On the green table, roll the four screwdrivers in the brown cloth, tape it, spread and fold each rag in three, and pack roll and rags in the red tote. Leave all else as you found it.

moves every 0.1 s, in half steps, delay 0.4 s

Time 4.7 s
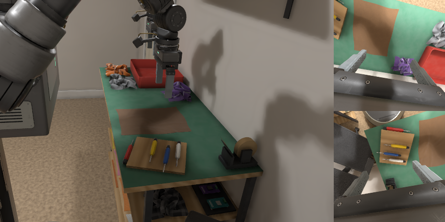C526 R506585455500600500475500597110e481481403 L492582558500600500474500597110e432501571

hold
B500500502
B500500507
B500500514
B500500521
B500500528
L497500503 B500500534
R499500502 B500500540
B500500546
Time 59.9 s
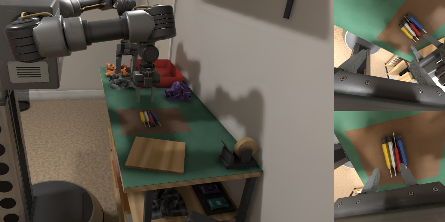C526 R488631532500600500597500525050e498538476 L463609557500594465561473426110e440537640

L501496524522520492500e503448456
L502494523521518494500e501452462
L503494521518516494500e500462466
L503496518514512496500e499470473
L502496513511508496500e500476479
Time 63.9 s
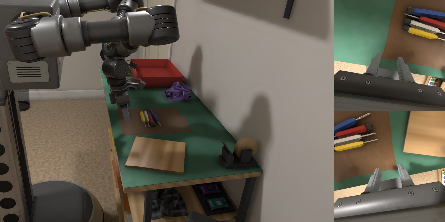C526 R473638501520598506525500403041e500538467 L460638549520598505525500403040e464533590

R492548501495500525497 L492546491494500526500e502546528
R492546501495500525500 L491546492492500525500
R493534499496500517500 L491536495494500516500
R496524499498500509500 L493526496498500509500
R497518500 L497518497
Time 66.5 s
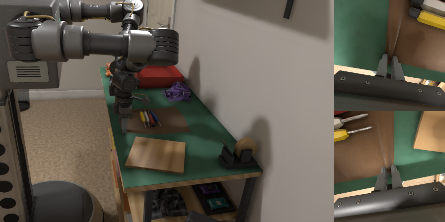C526 R470653503501600500525500403008e503553462 L458653545500600500525500403009e466547594

R498504506500500500495
R499504504
hold
hold
hold
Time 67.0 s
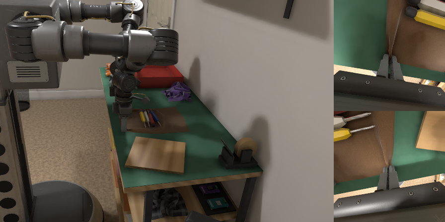C526 R469653504501600500525500403002e502553463 L459653544500600501525501403007e466548592

hold
R503488500500500503500 L504488498497500503500
R504472501499500507500 L508472499496500505500
R509462502499500507500 L512462502498500506500
R510460503498500506500 L510460503499500507500
R513462503496500507500 L513464503498500509500
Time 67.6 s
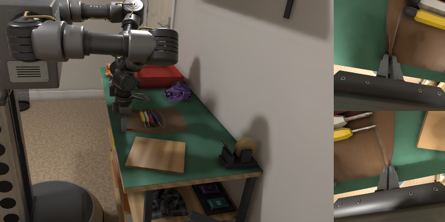C526 R469653504500600500525500403002e502554463 L459653544500600500525501403007e466548592

R517464504498500509500 L517466504498500509500e493468515
R520468504498500512500e497470485 L520468504498500509500e494470508
R522472505498500512500 L523470504498500509500
R525474508497500510500 L526472506497500510500
R528476508497500510500 L528476508497500513500
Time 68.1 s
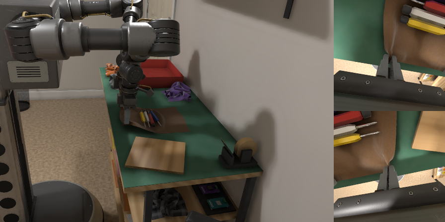C526 R472643505494600498525500403002e503546460 L462643544493600498525500403007e465541596

R529478509498500512500 L529480509497500513500
R530480507498500512500 L530482507498500512500
R532486506497500510500 L532486509497500510500
R533490507497500510500 L533488507497500510500
R535492508497500510500 L536492510498500509500
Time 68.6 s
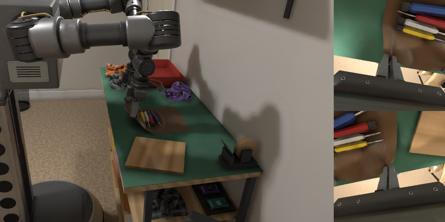C526 R479636507483599496525500403002e502540457 L469636546483598496525500403007e463535599

R536494510497500510500 L536494510498500509500
R536498510498500509500 L536498510498500509500
R535502508498500509500 L535500508498500509500
R535506508496500507500 L535504508498500509500
R535508508498500506500 L533510510499500507500
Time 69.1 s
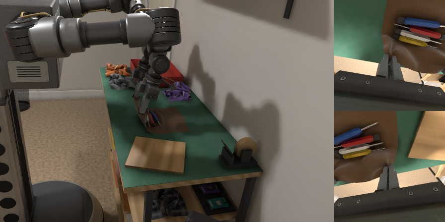C526 R487632508474596494525500403002e502538457 L477633548475597493525500403007e463534598

R535510511499500507500 L535512508499500507500
R532510509499500507500 L532512509499500507500
R520508504 L522506505
R507502501
hold
